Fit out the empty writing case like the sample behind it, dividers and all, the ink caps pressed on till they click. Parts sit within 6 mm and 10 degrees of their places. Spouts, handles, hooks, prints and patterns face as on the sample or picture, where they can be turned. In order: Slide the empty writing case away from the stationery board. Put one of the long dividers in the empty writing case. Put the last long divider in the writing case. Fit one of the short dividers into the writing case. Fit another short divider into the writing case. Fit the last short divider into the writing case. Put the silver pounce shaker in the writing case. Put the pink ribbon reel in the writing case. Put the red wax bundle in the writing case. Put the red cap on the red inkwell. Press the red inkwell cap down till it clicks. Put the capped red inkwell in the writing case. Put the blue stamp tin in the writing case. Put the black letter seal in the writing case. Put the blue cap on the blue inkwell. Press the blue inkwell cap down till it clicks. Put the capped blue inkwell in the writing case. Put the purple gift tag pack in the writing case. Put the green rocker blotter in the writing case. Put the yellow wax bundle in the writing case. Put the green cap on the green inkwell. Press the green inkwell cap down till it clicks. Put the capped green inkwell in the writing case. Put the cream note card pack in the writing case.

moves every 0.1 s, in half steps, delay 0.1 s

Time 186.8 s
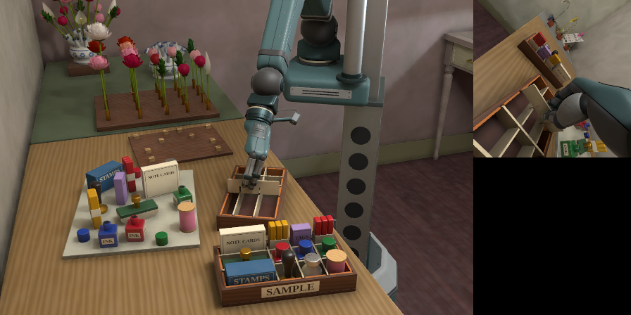C526 R506642512474596492491489401000t516541623i521552625m505552625e543535607

R502510500
hold
hold
R500504500
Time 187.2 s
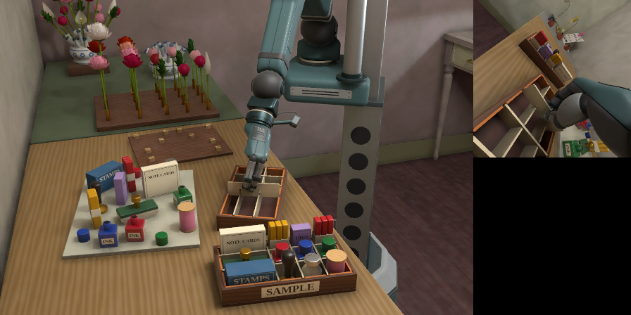C526 R506644512474596491491489401000t516541623i521552625m505552625e542536606

hold
hold
R500504502
R500508502
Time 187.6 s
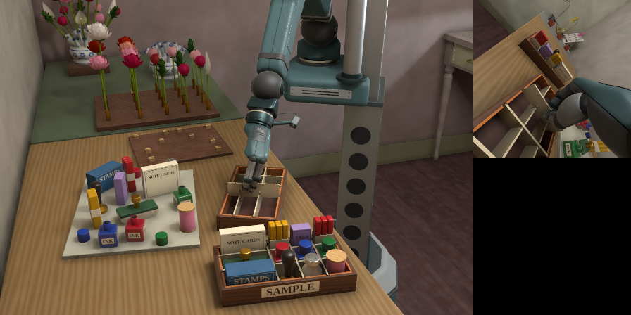C526 R506644512474596491491489401000t516541623i521552625m505552625e542536606

R500514502
R500516500
R500516500
R500514502
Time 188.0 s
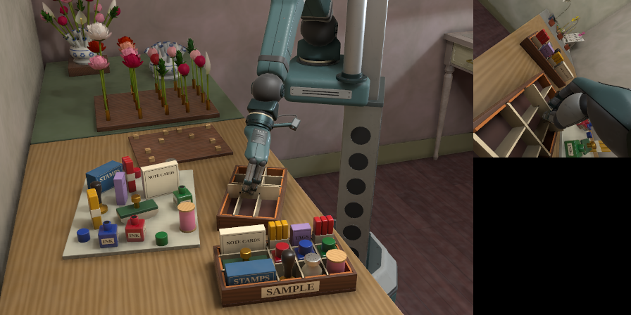C526 R506646512474596492491489401000t516541623i521552625m505552625e542537605

R500514502
R500514500
R500514500
R500512502
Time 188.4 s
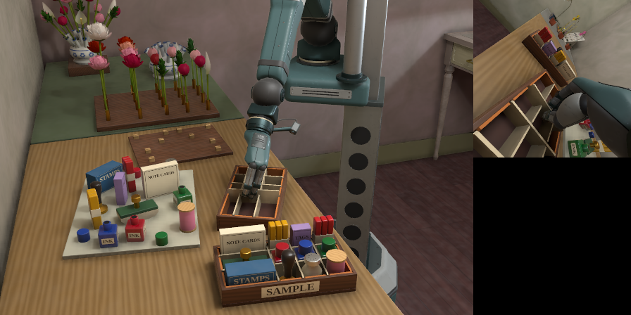C526 R506649512474596492491489401000t516541623i521552625m505552625e542539604

R500512502
R500514500
R500514500t506535479m500485491
R500516502
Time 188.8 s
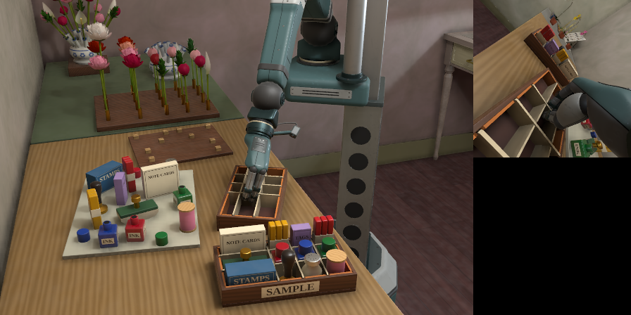C526 R506650512474596491491489401000t516541623i521552625m505552625e541540603

hold
hold
R500506500m501486492
R500498502t504528486i498480489m500490494
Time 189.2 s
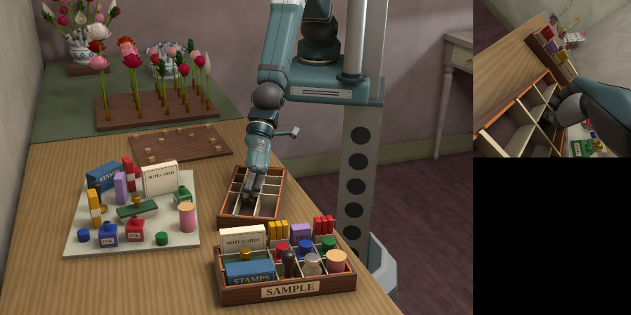C526 R507650512474596491491489401000t516541623i521552625m504552624e541540603

R500496502t501510496i499493497m500496498
Rt500499500i500501500m501501500
Rt500497500i500503500m501503500
Rt500495500i500504500m500504500
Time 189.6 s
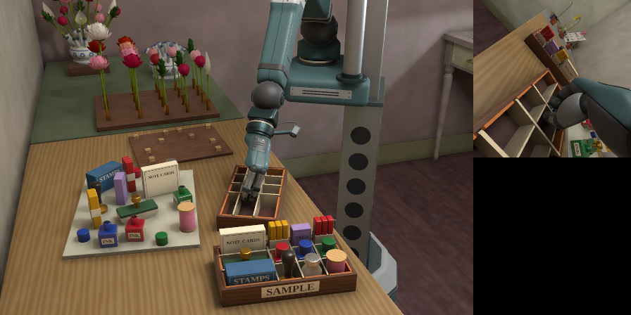C526 R506650512474596492491489401001t516539623i521555625m503554625e541539604

Rt500494501i500506500m500507500
Rm501506500
hold
R500498500
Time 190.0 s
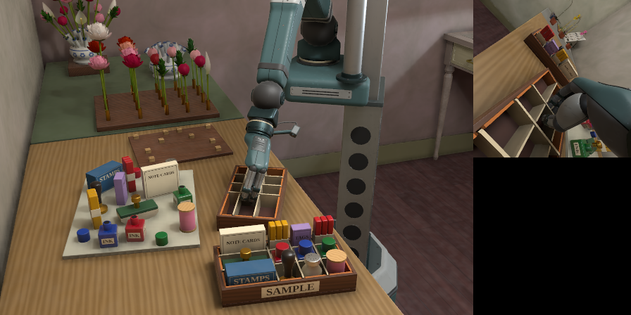C526 R506650512474596492491489401012t515533624i521560625m504561625e541539604

R500482500
R500464500
R500456500
R500460500
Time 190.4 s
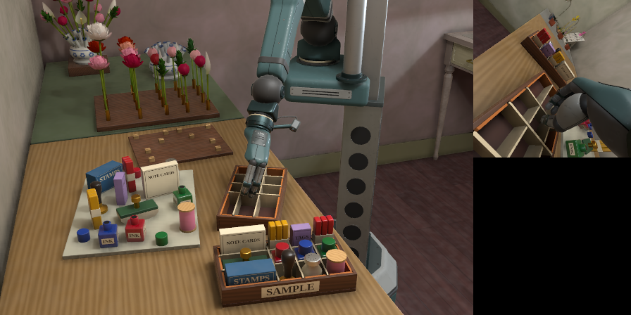C526 R506644512474596491491489401013t516533624i521561625m504561625e542536606

R500478500
R500492500
hold
hold
hold
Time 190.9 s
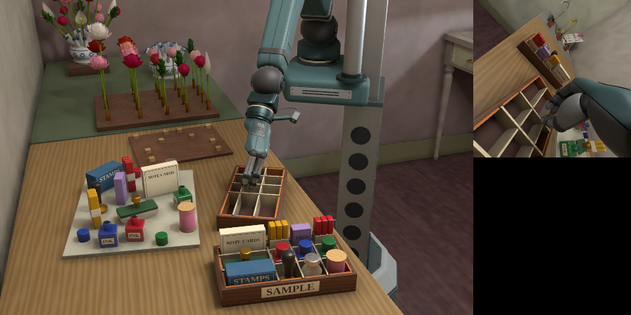C526 R506641512474596492491489401013t516533624i521561625m504561625e543534607

Rt499495501i500507502m500497498
Rt499482503i498521504m501486486
Rt499466501i496535501m501480467
Rt500462498i495536496m501487457
Rt501471496i496524495m501496468
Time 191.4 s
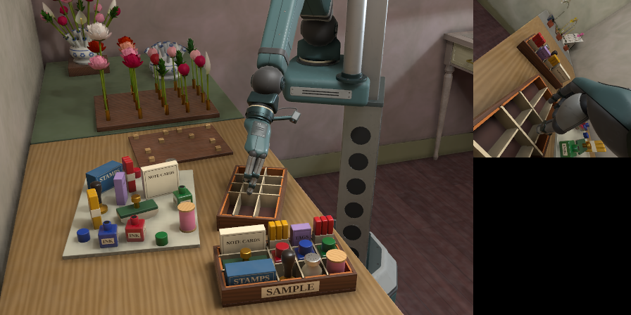C526 R506641512474596492491489401050t514503626i518594627m505541593e543534607

Rm501501485
Rm501500495
Rm500501496
R497498504t500505501i500495501
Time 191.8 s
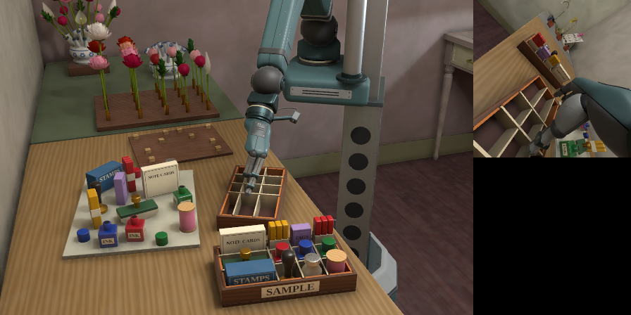C526 R506641512474596492491489401071t515488623i516606624m506543576e543534607

R478494515501508496500t500511501i500489501
R453488529501516492500t500515501i500487501
R433484544501524490500t500513500i500487500
R419480553502528488500t500512500i500487500
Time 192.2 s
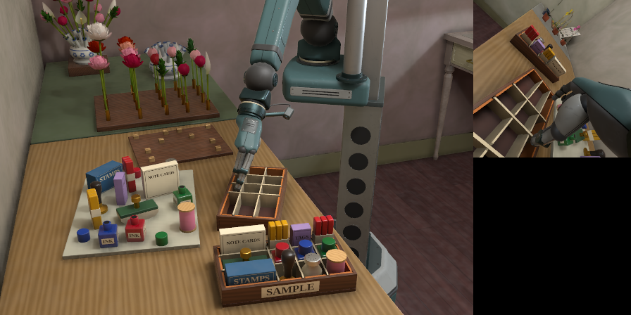C526 R498639518478597495480490402050t516503624i516591625m506544574e540532610

R413478556502530486500t500513500i500487500
R409478557500532486500t500514500i500487500
R406478561500532488500t500511500i500493500
R406478561500532488500t500509499i500490499m500500499
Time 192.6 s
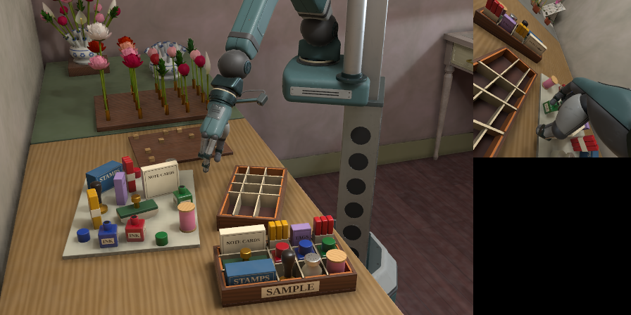C526 R480634530488599499457494410027t515518624i516576625m506544574e533530617

R408478559500532488500t499500500i500497500m501500500
R410480559500532488500t500500499i500498500m501500500
R417484554500530488500t501517496i501483496m500500498
R430492546500524490500t500501500i499500500m499500500
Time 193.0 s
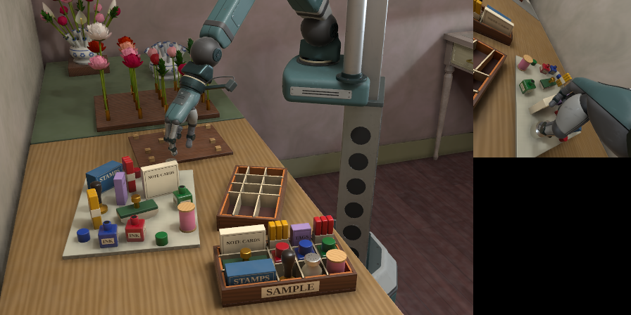C526 R462630542497600500437499422018t515523623i516569624m507544574e527529622

R455510530499516494500t501510498i501490498m499500499
R480524515t499492502i499509502m500500502
R493520507500502500500m500500501
R497508504
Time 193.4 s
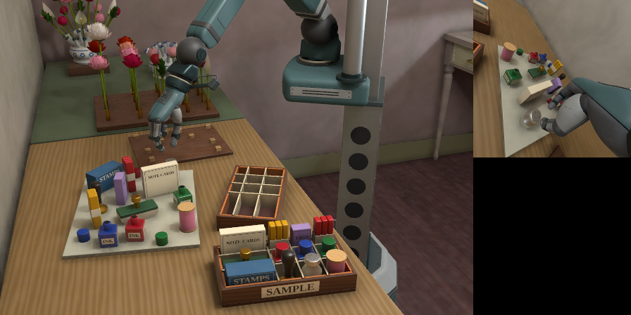C526 R456634546500600500431500427017t515524624i515569625m506544574e523532623

hold
hold
R505514495500498500500i500501500
R510528489
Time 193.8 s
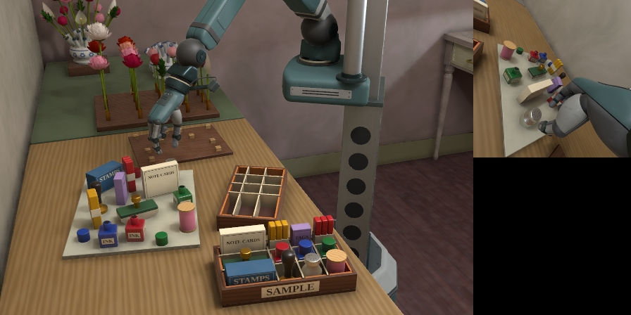C526 R456635546500600500432500427022t514521624i515572625m506544574e523532622

R510534489500498500500
R507530493
R505524497
R502520500
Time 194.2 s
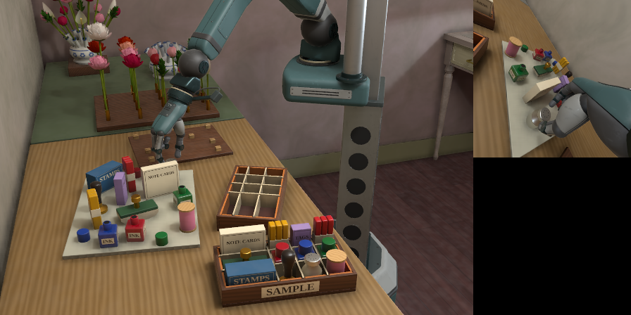C526 R458641544500600500432500426022t514521624i515573625m506544574e522535620

hold
R500502500
hold
Rt501505500i500495500
hold
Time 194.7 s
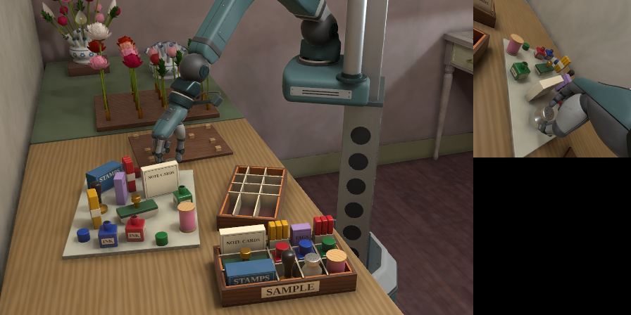C526 R458643544500600500432500426022t514521624i515573625m506544574e522536619

Rt501505500
Rt500504500i500495500
Rt500504500i500495500
Rt500504500i500495500
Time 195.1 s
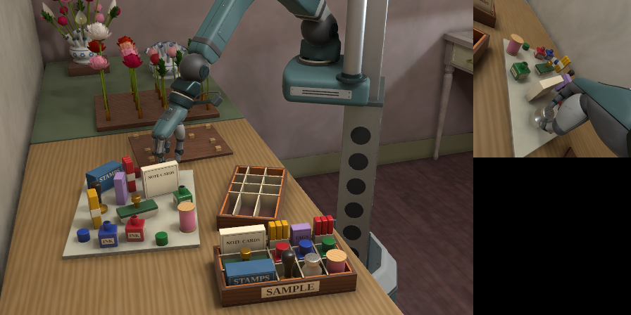C526 R458643544500600500432500426014t515527624i515567625m506543574e522536619

Rt500501499i500498499
Rt500505498i500495498m500500499
Rt500509497i501491497m500500497
Rt501511498
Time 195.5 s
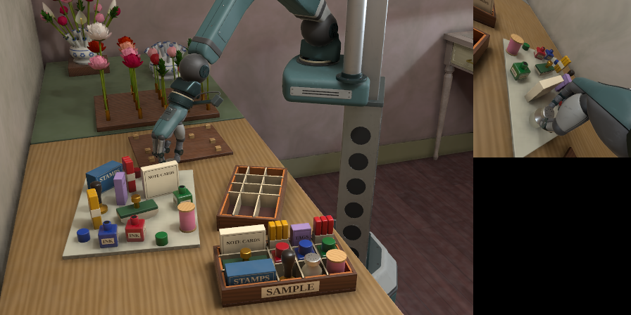C526 R458643544500600500432500426012t515528624i515565625m506544573e522536619

Rt501510498i502491498m500500497
Rm500500497
Rm500500497
Rm500500497
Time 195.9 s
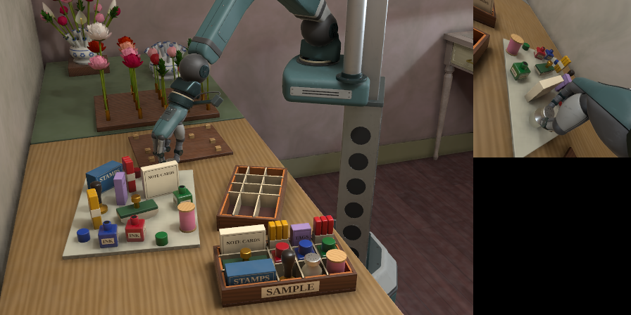C526 R458643544500600500432500426011t515529624i516565625m506544569e522536619

hold
R502486500m500500497
R502460500
R523448493500496500500m500500497
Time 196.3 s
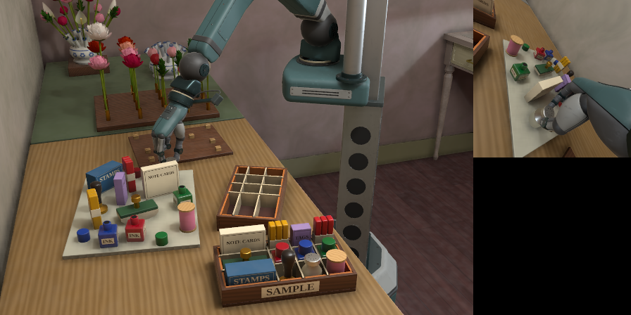C526 R458639544500600500432500426011t515529624i516565625m506544566e523534620

R557456484500490500500
R584472478500486500500
R597482474500484500500m500501498
R601488471500484498500
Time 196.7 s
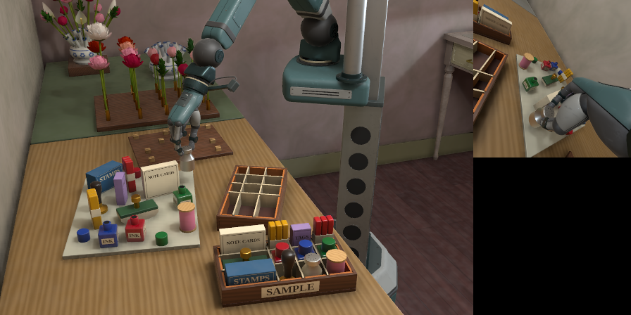C526 R473632540500600500439500420011t515529624i516565625m506544564e531527622

R601490471500484498500
R601490471500482498500
R603490471500482500500
R603490471500482498500
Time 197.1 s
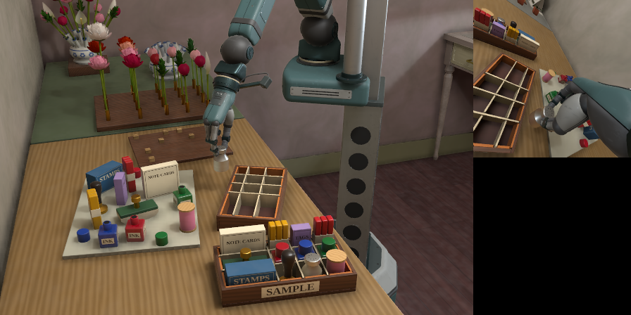C526 R495630534500600500450500413012t515529624i516565625m506545563e540523621

R603490471500482498500
R595490472500482498500
R584492476500484500500
R565502482500488500500
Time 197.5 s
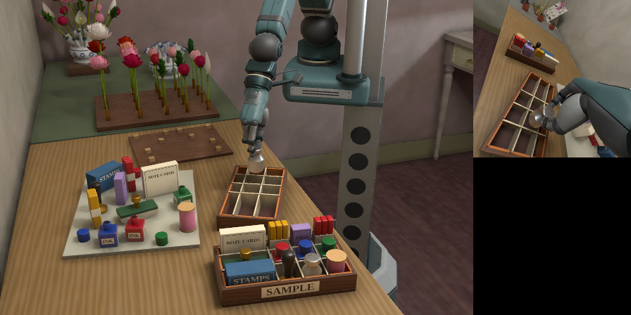C526 R514628528501600500462501408012t515529624i516565625m506545563e547521621

R540514488500494498500
R521518493500498498500
hold
hold
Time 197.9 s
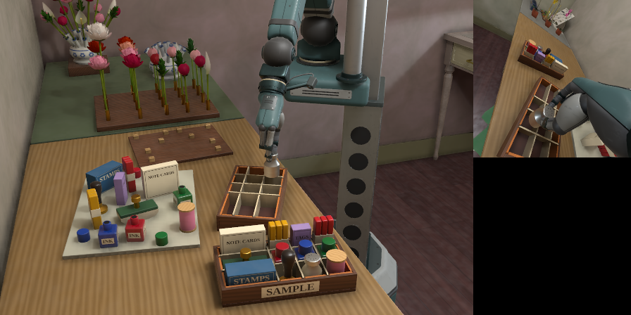C526 R520631526501600501465501406012t515529624i516565625m506545563e549522619

hold
R500500500
Rt502509498
R500504500
R502506500502498500500
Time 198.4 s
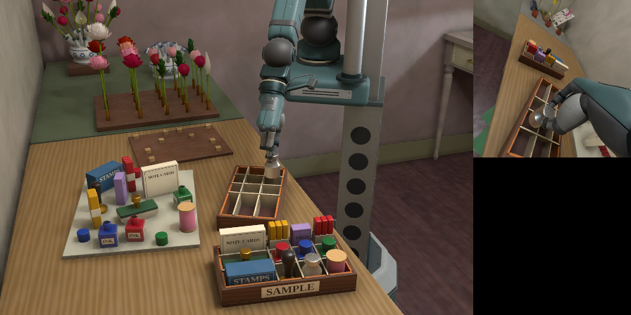C526 R520631526501600500465501406012t516528624i516565625m506545563e549522618

R502508500
R500510500
R500510500
R500510500
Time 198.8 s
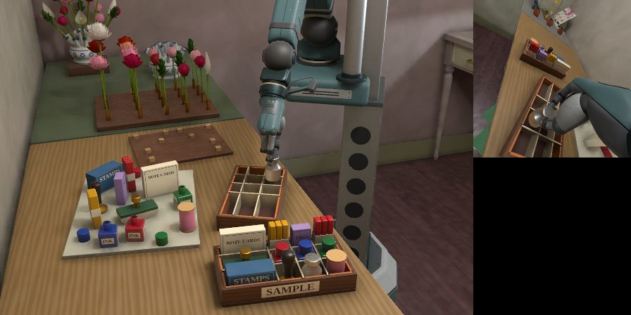C526 R520634526501600501465502406012t516528624i516565625m506545563e548523617

R500512500
R500512502
R500510502
R500510500
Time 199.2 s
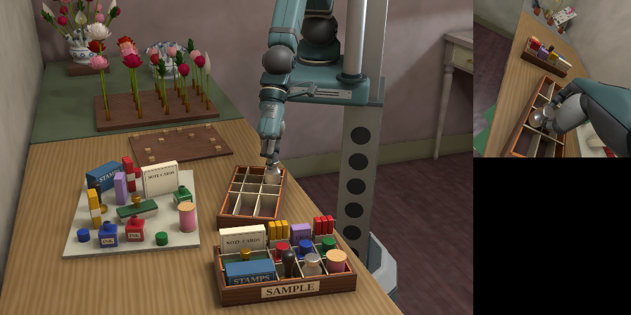C526 R520636526501600501465502406012t516528624i516565625m506545563e548524616

R500510500
R500510500
R502512500
R502512500
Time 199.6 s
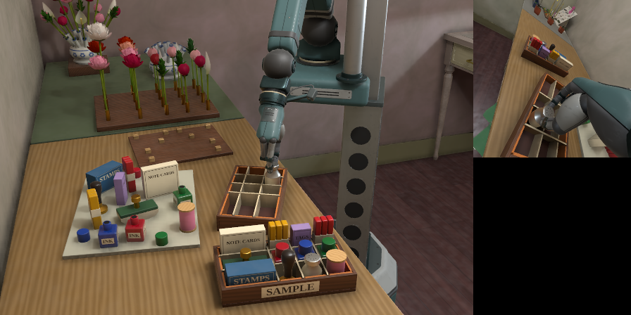C526 R520639526501600501465502406012t516528624i516565625m506545563e547525615

R500510500
R500510502
R500510502
R500510500
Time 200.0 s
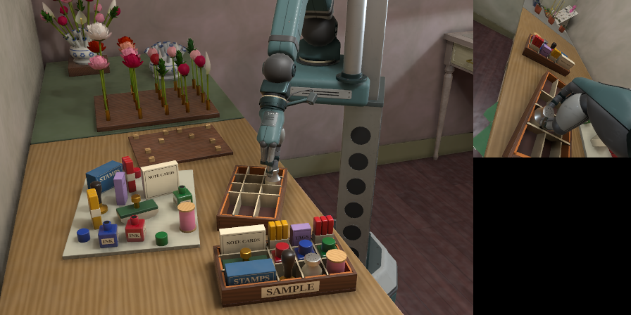C526 R520641526501600501465502406012t516528624i516565625m506545563e547527614

R500510500
R500512500
hold
R500502500
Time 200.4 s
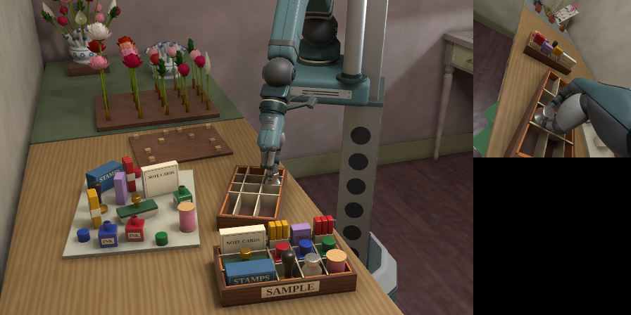C526 R520643526501600501465502406012t516528624i516565625m506545563e547528613

hold
hold
Rt500507498i500493498
Rt500502500i500498500
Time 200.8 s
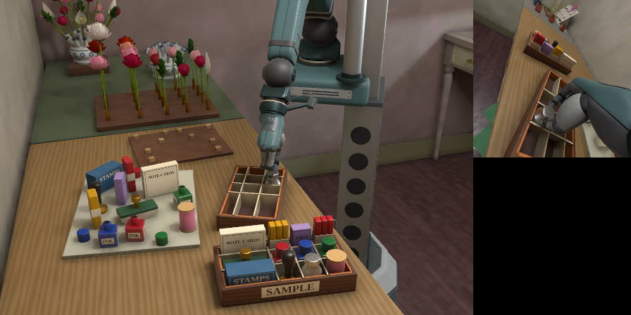C526 R520643526501600501465502406012t516528624i516565625m506545563e547528613

Rt500499500i500501500
Rt500497500i501503500
hold
Ri500502500
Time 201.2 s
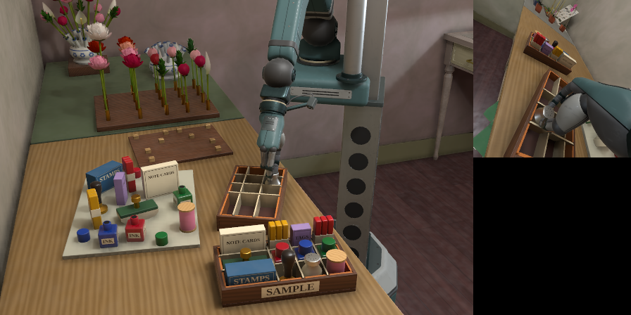C526 R520643526501600501465502406016t516525624i516568625m506545563e547528613

R500498500t500495500i500505500m500499502
R492480497498504498500t500491500i500509500m500499506
R479462491497510495500i499509500
R457468479495520493500t499494500m500500506
R436484468492526489500m500500506
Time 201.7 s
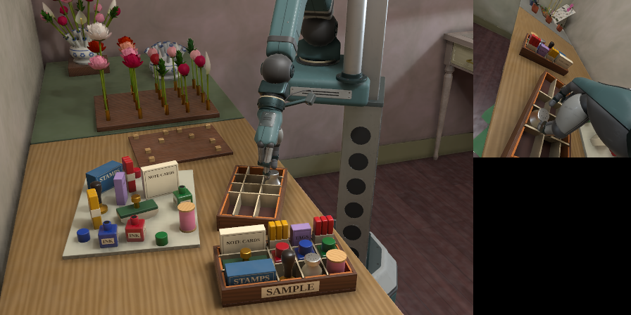C526 R517638525503600499461501408028t516518624i516577625m506544568e546527614

R423492460490530488500m500500505
R419492460490530488500
R421492462488530488500m500500502
R419492462488530488500
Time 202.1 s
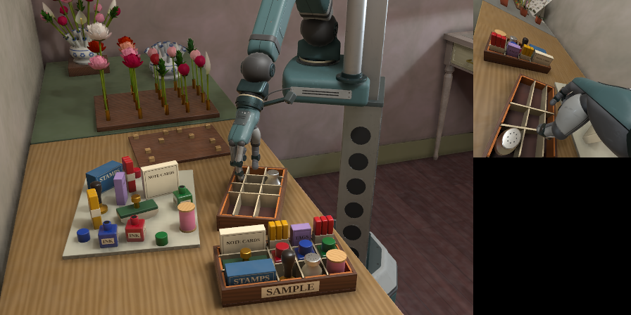C526 R501636516511599491441499419030t515516624i515578625m506544573e539533610

R417492461488530488500
R417492461486530488500
R415492459486530488500
R417492459486528488500
